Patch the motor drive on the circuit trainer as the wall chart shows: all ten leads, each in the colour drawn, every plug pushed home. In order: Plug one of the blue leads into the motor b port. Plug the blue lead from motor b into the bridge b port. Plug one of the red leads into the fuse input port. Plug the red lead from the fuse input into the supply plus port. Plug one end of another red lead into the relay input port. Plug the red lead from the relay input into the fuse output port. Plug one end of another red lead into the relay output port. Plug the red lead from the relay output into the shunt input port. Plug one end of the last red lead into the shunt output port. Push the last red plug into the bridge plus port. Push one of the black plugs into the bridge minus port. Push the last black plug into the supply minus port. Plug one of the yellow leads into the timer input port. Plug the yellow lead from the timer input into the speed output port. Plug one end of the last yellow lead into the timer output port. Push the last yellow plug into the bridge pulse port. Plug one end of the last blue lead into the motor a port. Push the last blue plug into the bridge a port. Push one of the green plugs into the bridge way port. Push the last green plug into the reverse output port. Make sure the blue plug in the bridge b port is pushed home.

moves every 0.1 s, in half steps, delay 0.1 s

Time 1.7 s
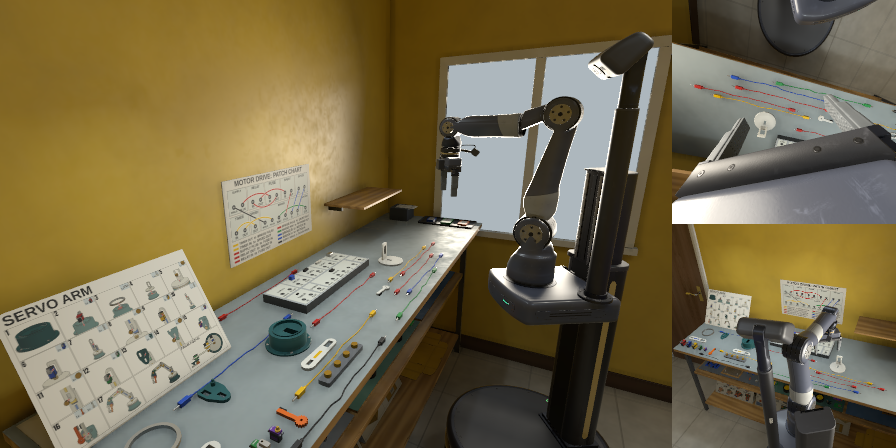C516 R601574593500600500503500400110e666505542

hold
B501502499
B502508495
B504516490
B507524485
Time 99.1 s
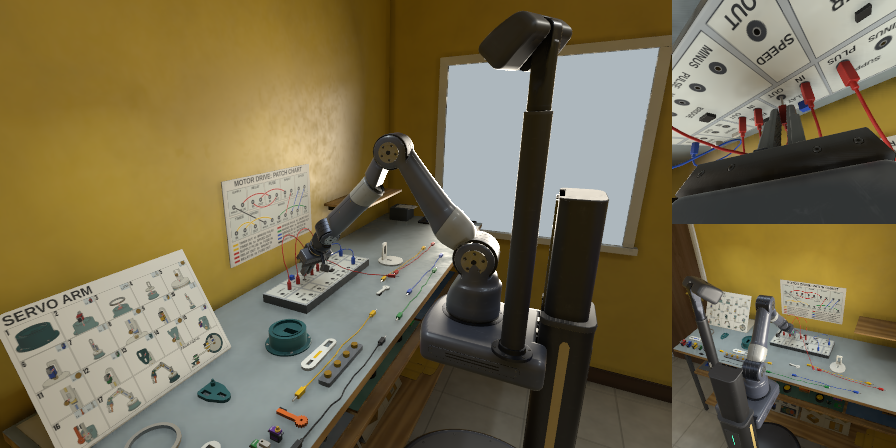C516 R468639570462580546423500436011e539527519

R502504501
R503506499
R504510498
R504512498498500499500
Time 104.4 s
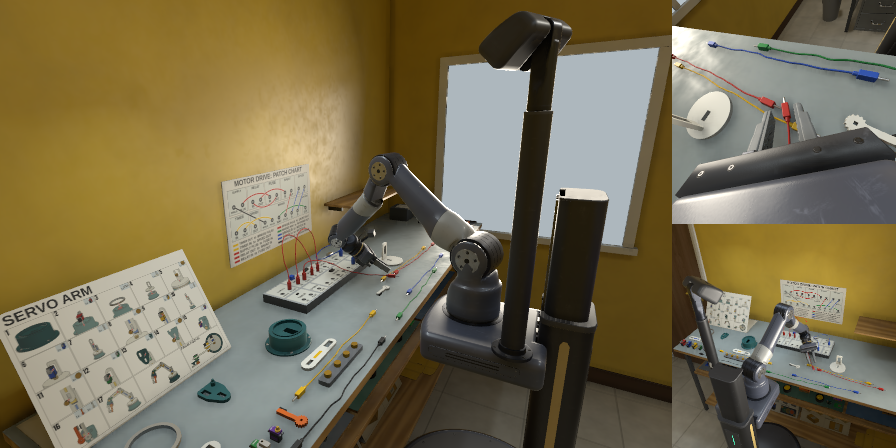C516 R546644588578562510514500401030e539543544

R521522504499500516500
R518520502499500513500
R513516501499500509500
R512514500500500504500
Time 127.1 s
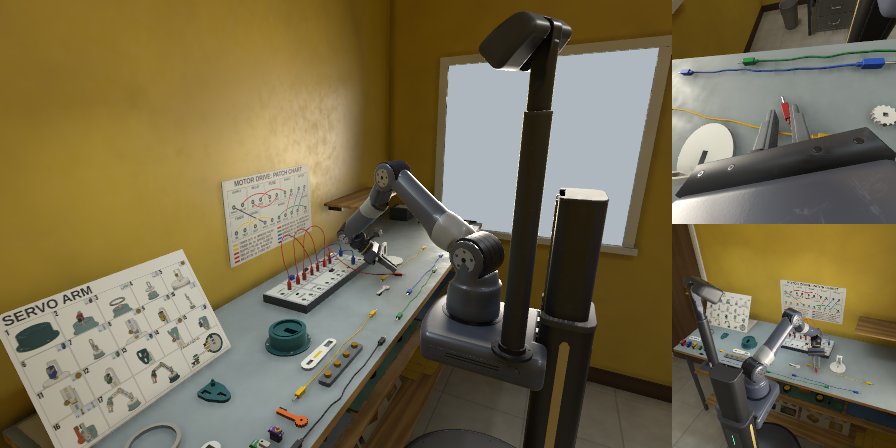C516 R555647593578561488485500401019e544550555

R514518497499492502500
R511514497502498501500
R508510498
R503506499500500500481
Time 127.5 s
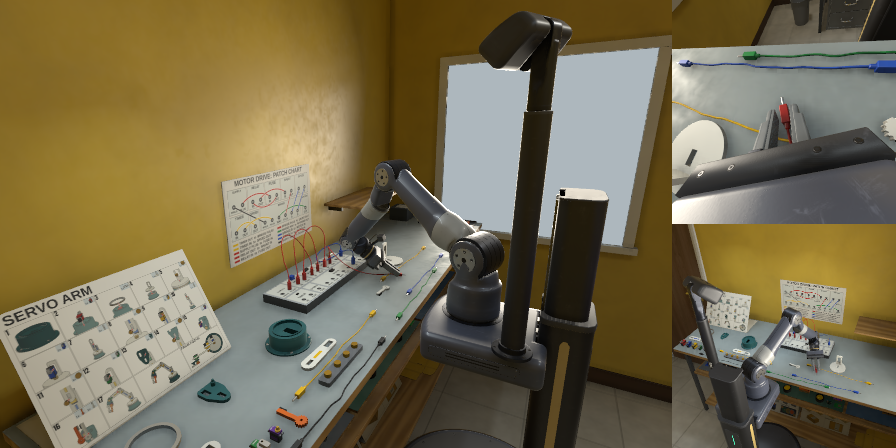C516 R557651592578562492490500400019e543550555

R501504498
hold
hold
hold
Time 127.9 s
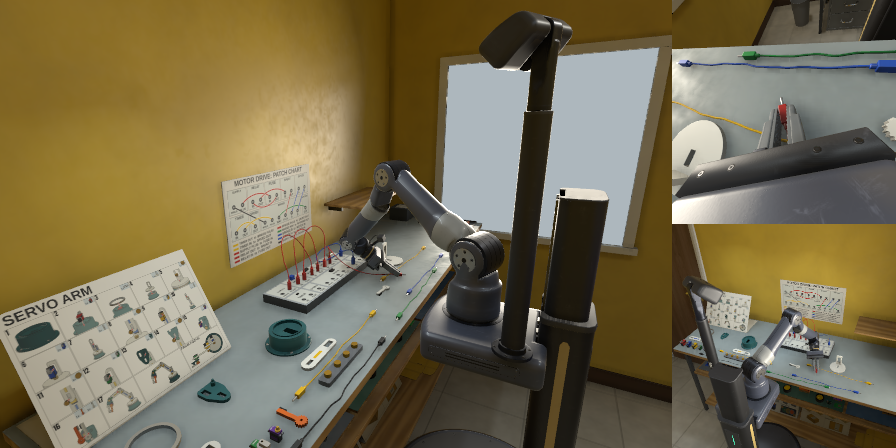C516 R557651592579561492490500400011e543550555

hold
R500482500501500513500
R496460500503500525500
R484448499504500535500
R468450499505498545500
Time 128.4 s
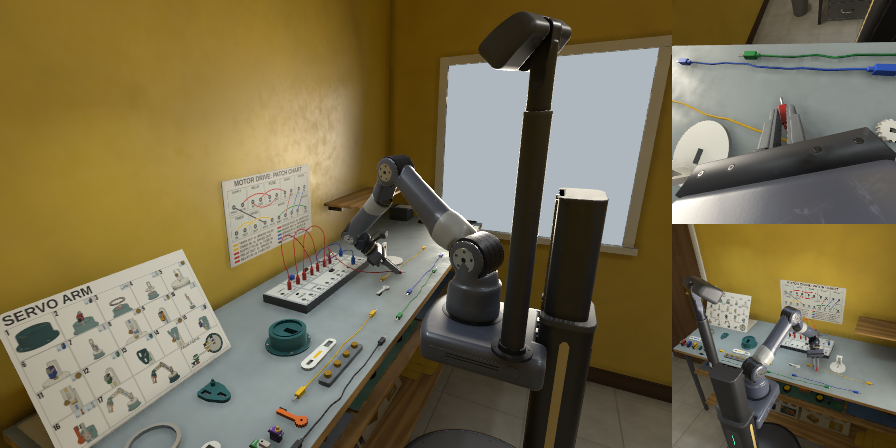C516 R556646592570571493491500400011e549539550

R449458499505498553500
R436468497505500555500
R430474498504498557500
R427476499503498559500
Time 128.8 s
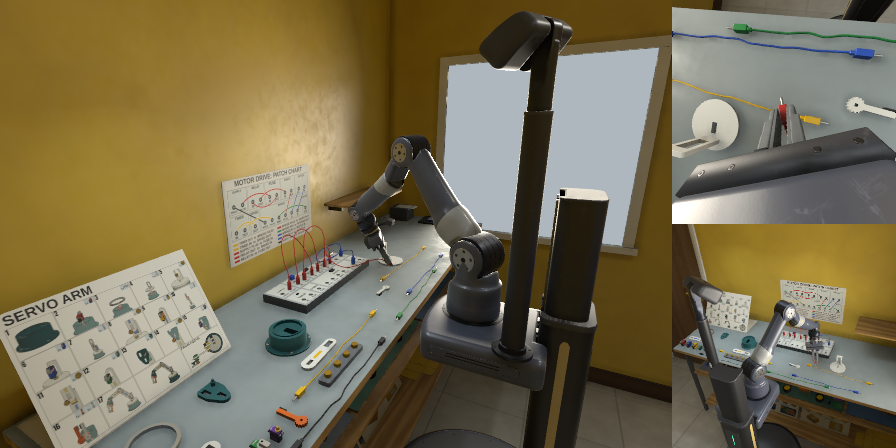C516 R546639592543590497492500400011e556529543

R427480496503498559500
R425484495505498560500
R424486493505498560500
R425490491503498559500
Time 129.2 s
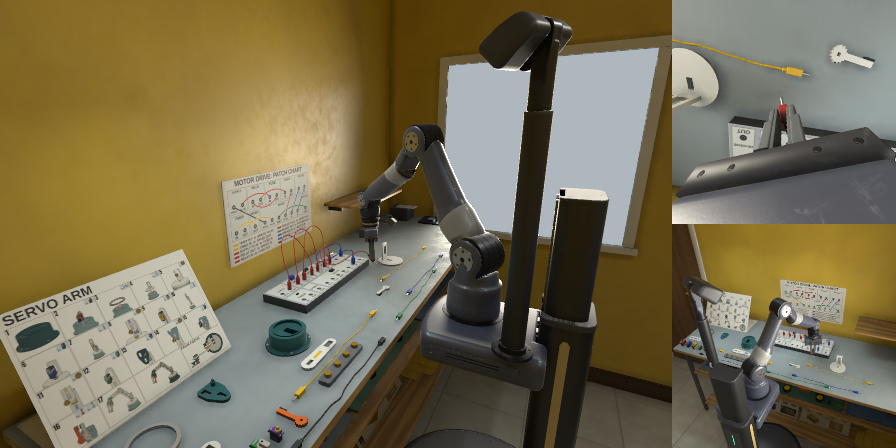C516 R528634591494600501494500400011e565520536

R426496489501498558500
R431502490502498553500
R445508494503498544500
R455514496503498537500
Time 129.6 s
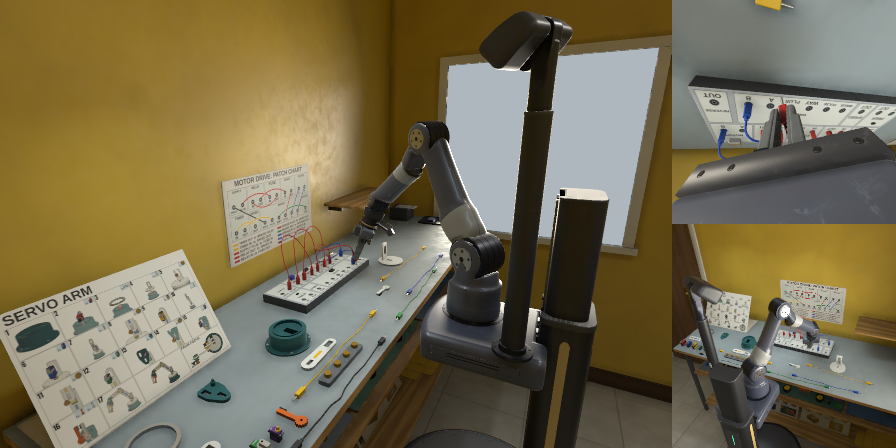C516 R514633589459591502495500400011e567520537

R467516496502500527500
R478514498500500519500
R488510497
hold
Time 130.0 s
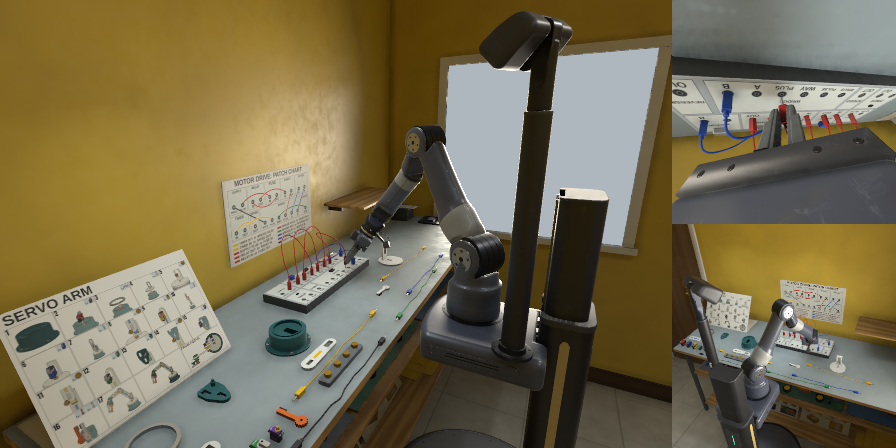C516 R506636589441581503495500400011e565523541

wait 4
R503500499
hold
hold
hold
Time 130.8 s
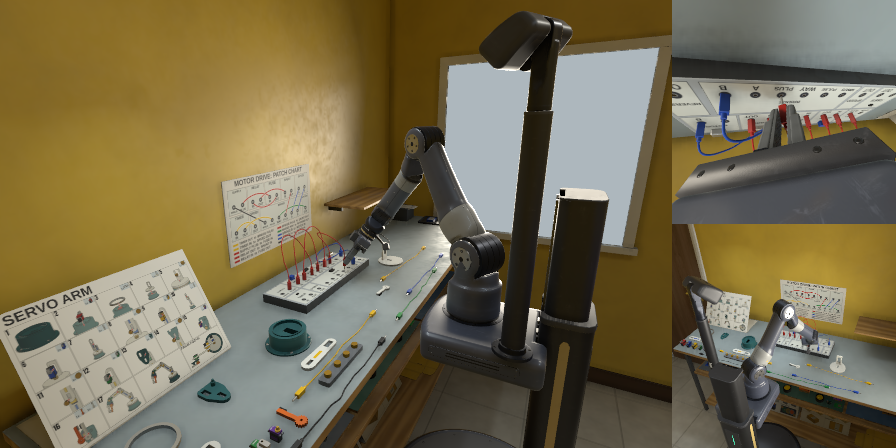C516 R506637588440580503495500400011e565524542

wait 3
R498502499
R497506498
R496506500
R496504500
R497504501
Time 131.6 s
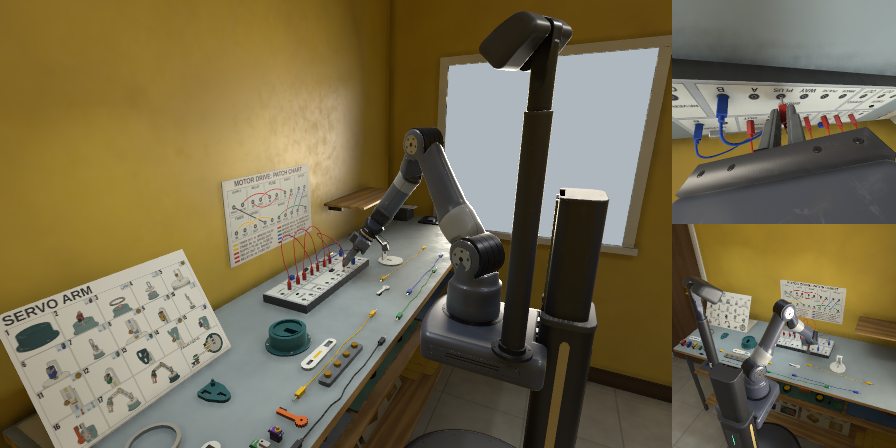C516 R505638588440580503495500400011e564525542

R498504499
R500504500
R501504498
R501508498
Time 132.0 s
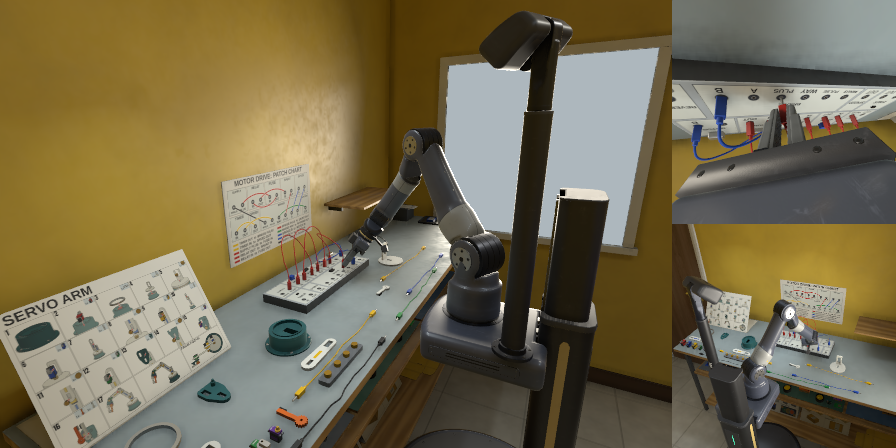C516 R504639588440580503495500400011e564525543

R501514498
R501518498
R500518500
R500514500
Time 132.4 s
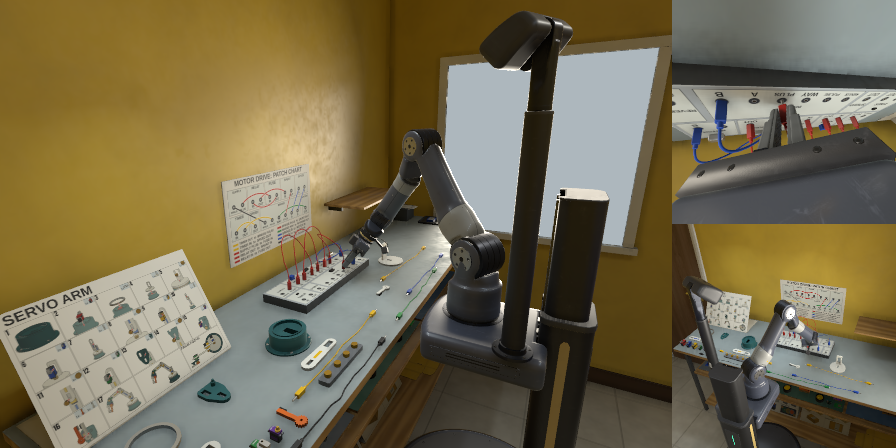C516 R504641588440580503495500400011e563526544

R500516500
R500520500
R500522500
R501520498
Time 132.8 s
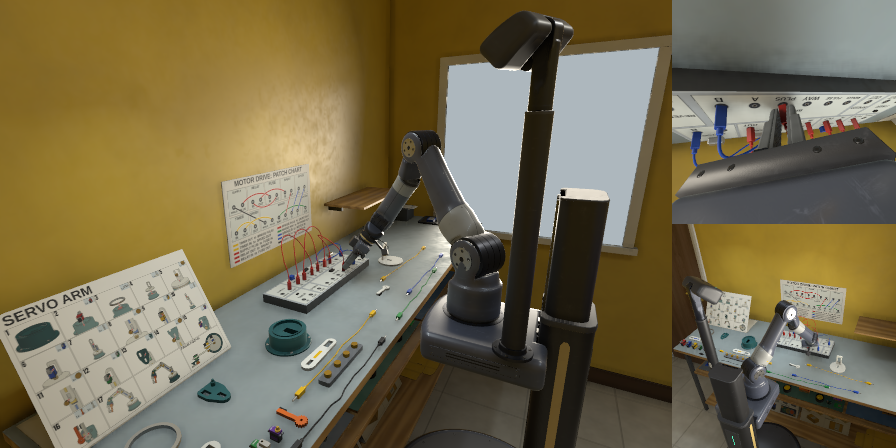C516 R504643588439579503495500400011e563527545

R501524498
R499500502500500500500
R500500500499500497500
hold
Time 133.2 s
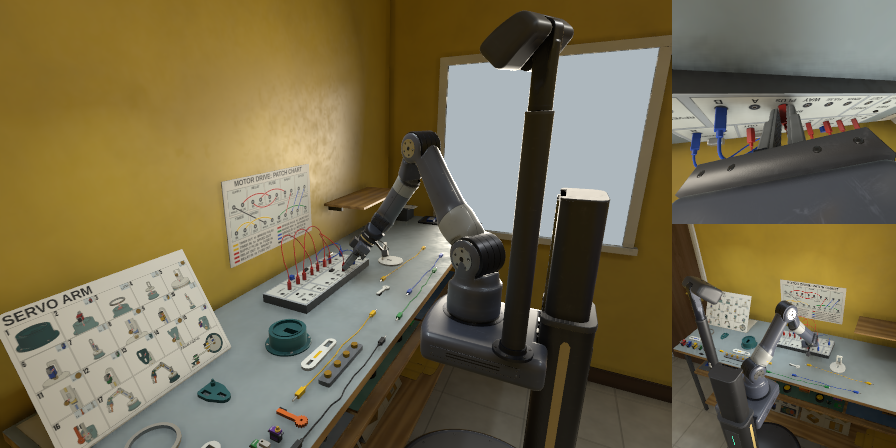C516 R504643588439579503495500400011e563527545

hold
hold
hold
R500500500500500500510
R501500498501500498506
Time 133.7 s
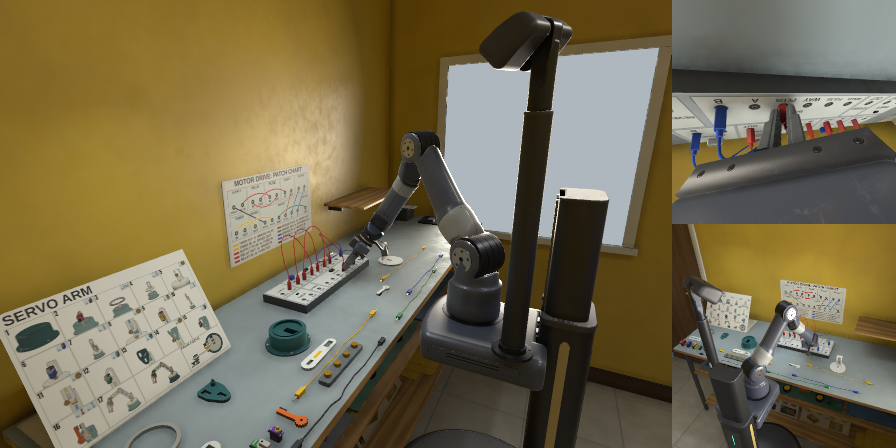C516 R504643588440580503495500400012e563527545

R501500498501500498514
R513486499
R530466498
R550444491
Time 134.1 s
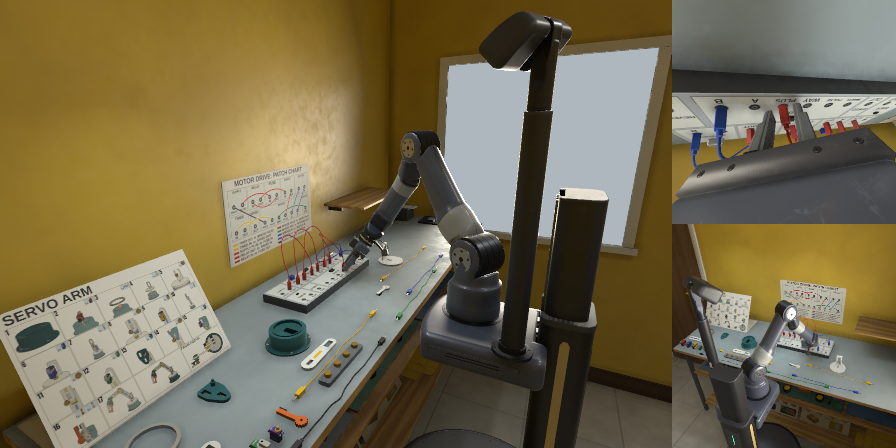C516 R506641588440580503495501400030e565525543

R563430486
R574422476
R578420462
R569436435499496494500
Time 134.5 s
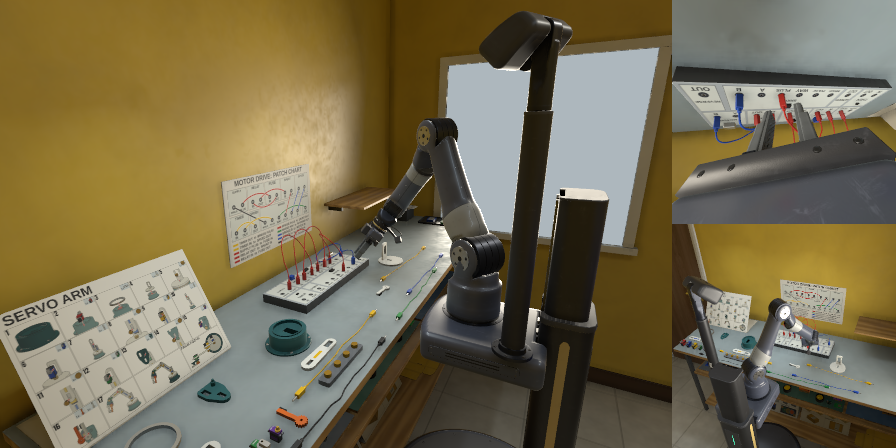C516 R520626584440580504495501400030e578514529

R555462405500490486500
R534490386499480471500
R518512381500472460500
R506524386504466453500
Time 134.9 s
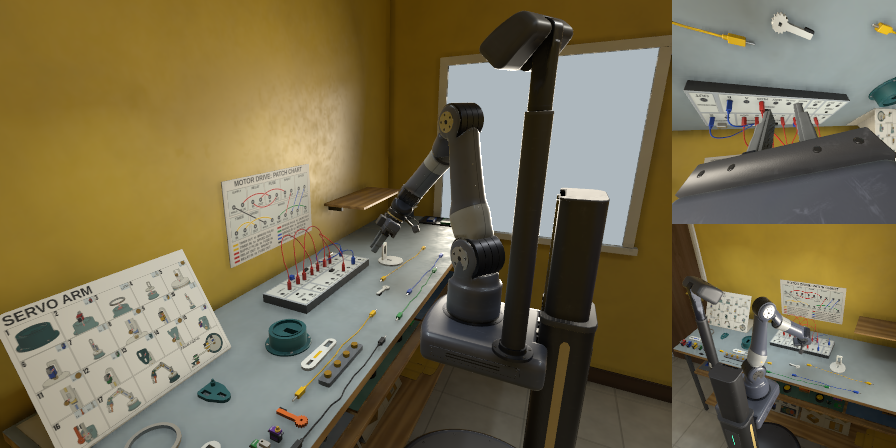C516 R531619563453588498506501400030e583507510

R501530390508464450500
R499530393509466451500
R496530394514466452500
R493528394517464454500
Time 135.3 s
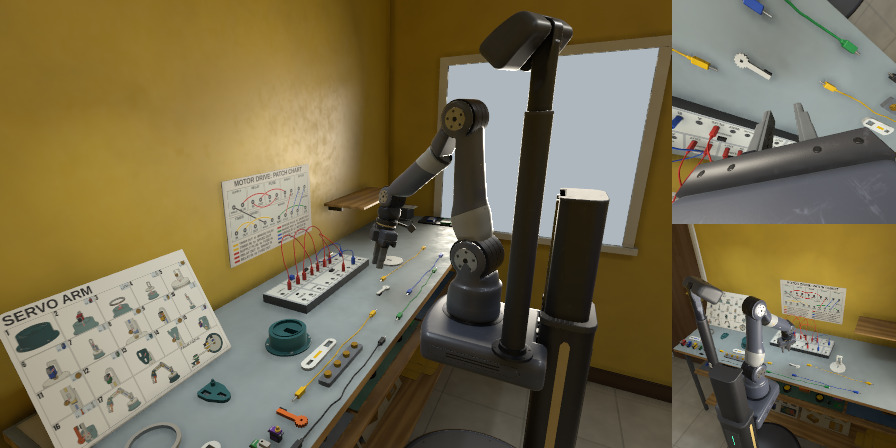C516 R531626539489599497531500405030e580506503

R493526394521464456500
R492524393522466457500
R490522392524466458500
R488522391527466460500
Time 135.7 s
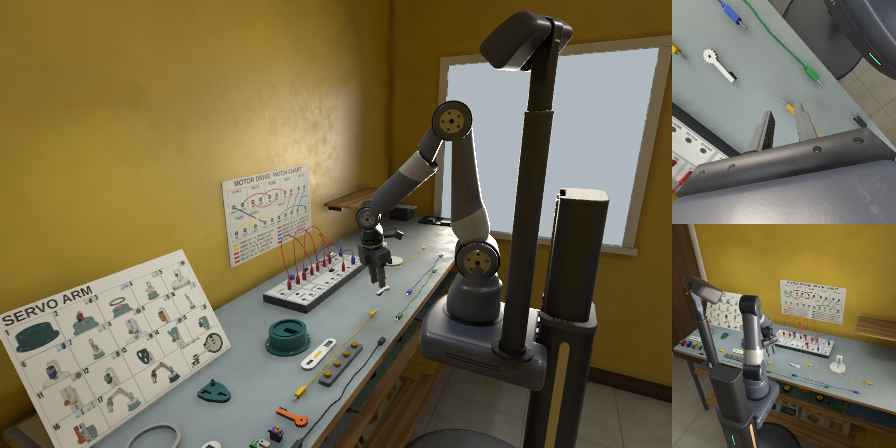C516 R530630519517598512553501415030e570508499

R489520389529466462500
R490520392531468465500
R489522394533468466500
R490526399533470471500
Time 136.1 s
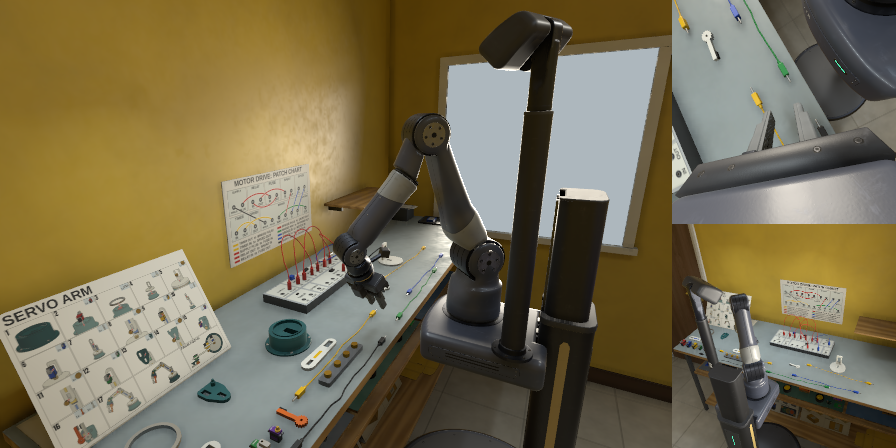C516 R526635493538581546576502435030e546520476

R493530413528474478500
R500534441521480482500
R504536467512488489500
R506526487506496494500
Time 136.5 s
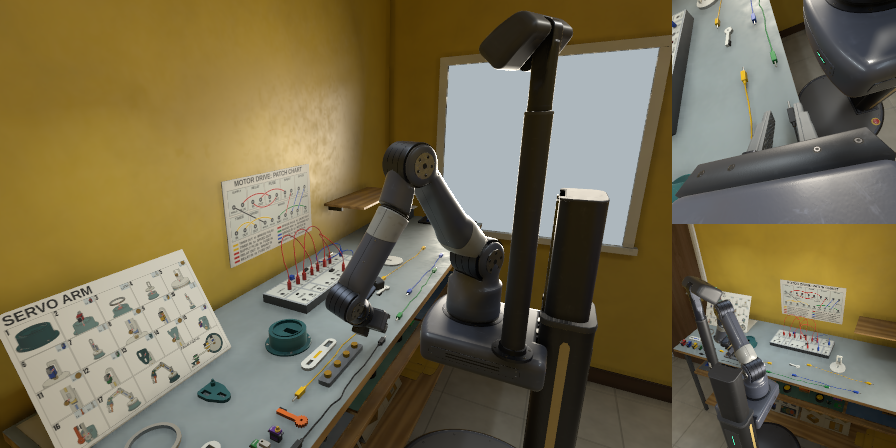C516 R524640478539564566586501449030e538530460

hold
R502502501
hold
hold
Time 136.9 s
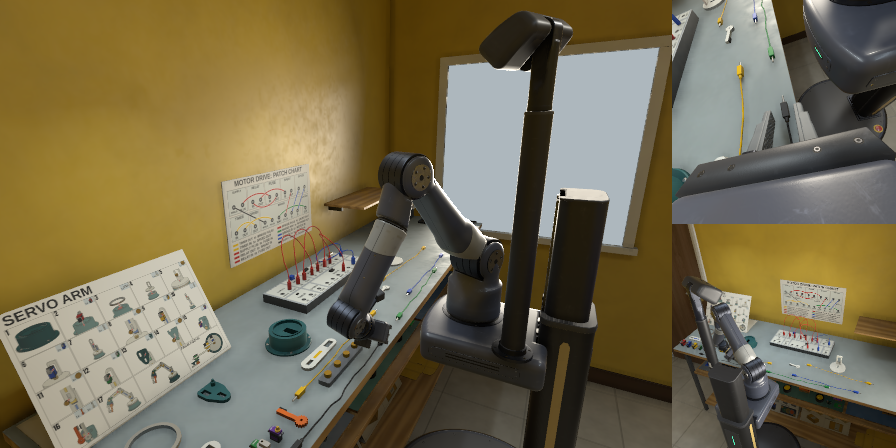C516 R525644476539561569587500451030e536534457

hold
hold
R502498504
hold
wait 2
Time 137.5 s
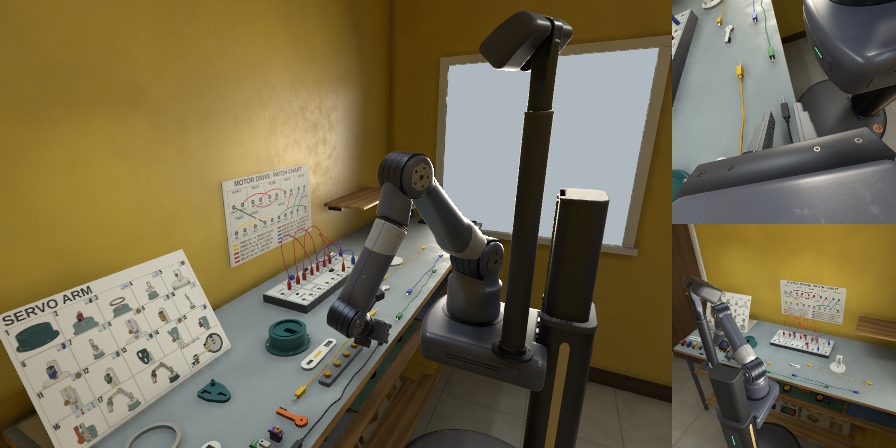C516 R525644476539561569587500451030e536534457

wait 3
R504512509
R507522519500502500500
R509526520500504500500
R507524519
R507520516
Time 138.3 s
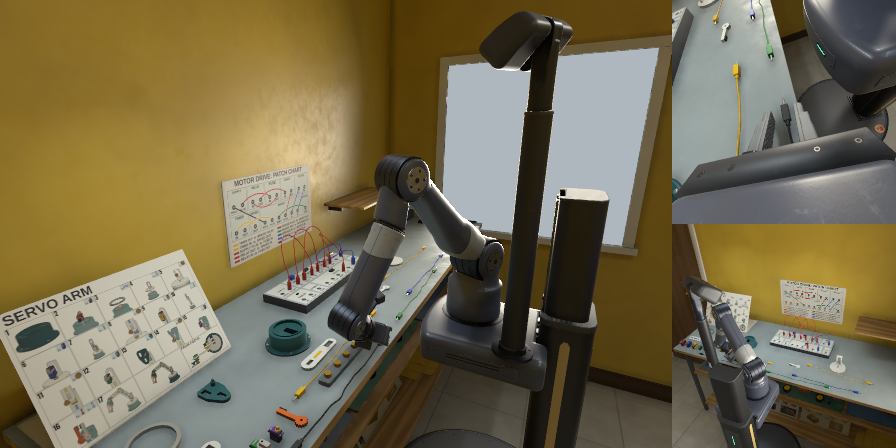C516 R526648479540561568586500449030e534536457

R505514510
R504510505
R503506502500500500470
R502504501
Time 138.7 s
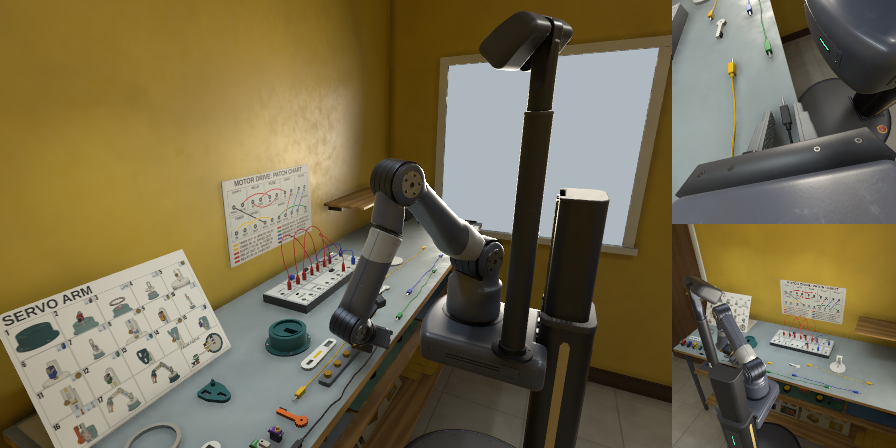C516 R527651481540561568586500449030e532538457

R502504501499500502500
hold
hold
hold
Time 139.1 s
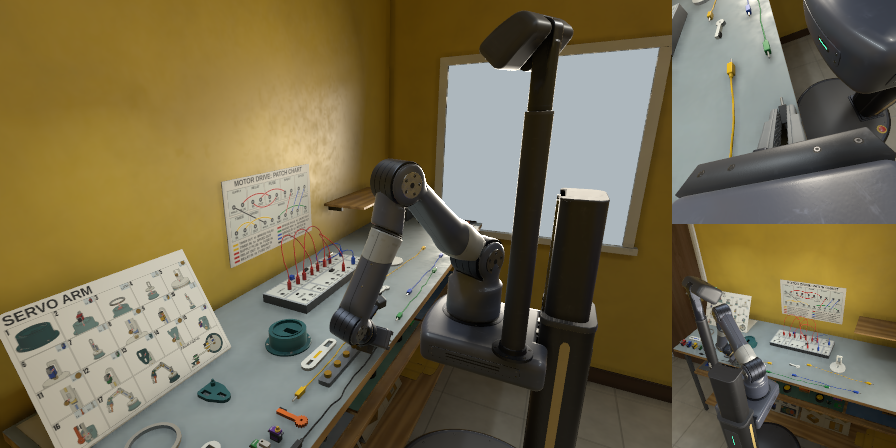C516 R527651481541561568586500449011e532538457

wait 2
R509482515
R520460532
R538448552
R553448569500502500500
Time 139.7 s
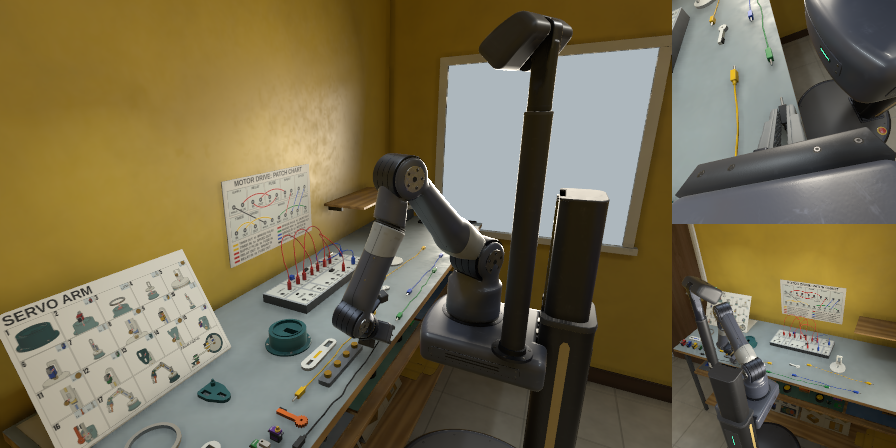C516 R529647484540562568586500449011e535534460

R566454582496504502500
R571462590492508505500
R572466592484514511500
R571470590478520517500
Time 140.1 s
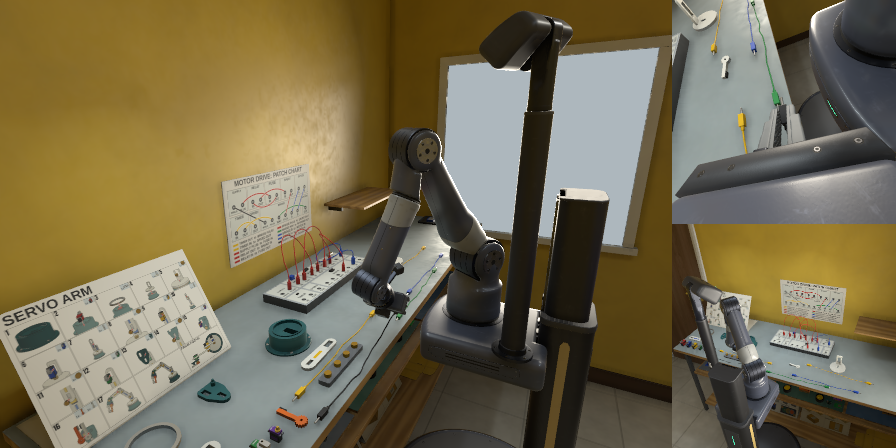C516 R543638501541565564584500446011e545520474

R571474587474522522500
R564476583474524522500
R557478578476522523500
R549482573480520520500
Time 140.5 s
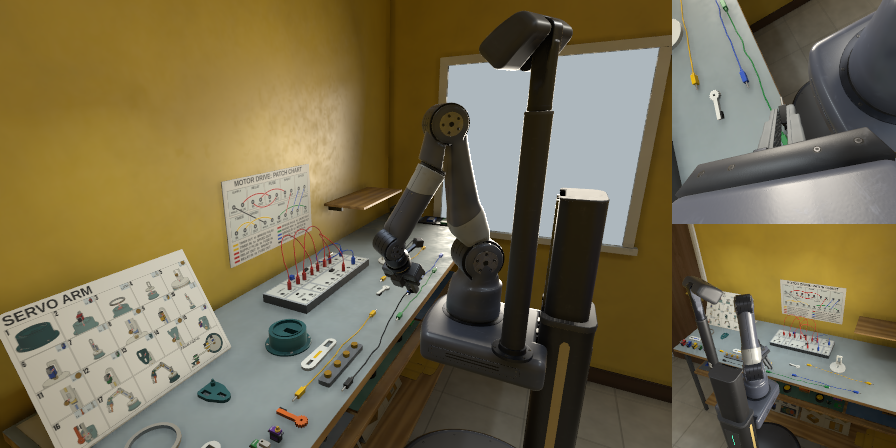C516 R560632522538583540572499431011e577506496

R541482573482520522500
R532482577482520522500
R525484580483520523500
R498486586484522525500
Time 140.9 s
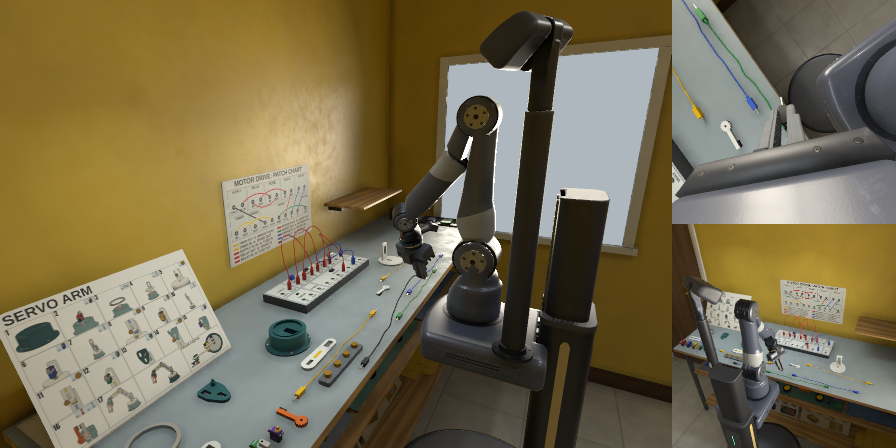C516 R568628537528594521561499421011e590505495

R462490594481526530500
R421498580479530537500
R388506557481532542500
R372510535484532544500
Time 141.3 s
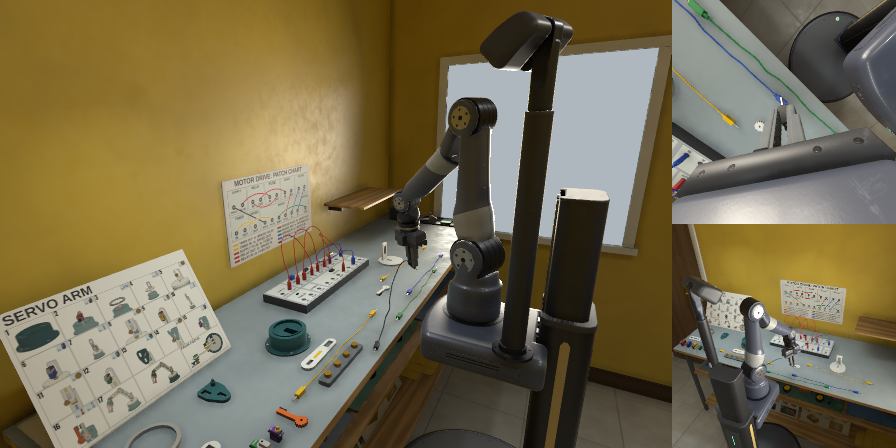C516 R557627555506600503543500410011e583507508

R364510528486532545500
R364506525487532546500
R362504524490532550500
R363502522493532548500
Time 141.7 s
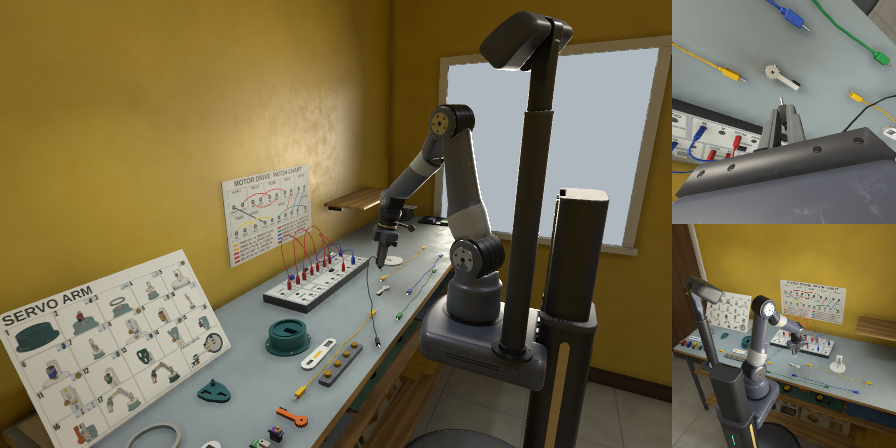C516 R527629561473596495520500402011e574511519

R365504519496530545500
R375512511497524538500
R397522502500518526500
R425528495502510515500
